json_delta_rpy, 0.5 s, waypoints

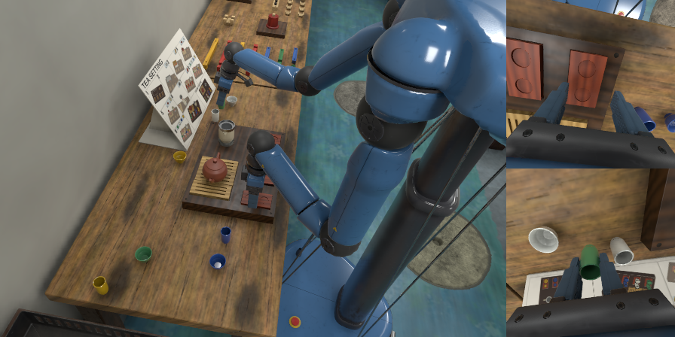R 637 -370 73, 20 4 -98, -20 98 0, 30. L 341 52 81, 0 0 -100, -19 98 0, 67. Base. Camera 162 761 985, 18 -66 -73, -94 -34 8

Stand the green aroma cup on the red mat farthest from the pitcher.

{"right": {"position": {"x": -87.5, "y": 59.4, "z": 64.6}, "rotation": {"roll": 0.2, "pitch": -0.2, "yaw": 5.8}, "grip": 0.28}, "left": {"position": {"x": 33.0, "y": 118.9, "z": 31.0}, "rotation": {"roll": 0.1, "pitch": 0.1, "yaw": 0.0}}}
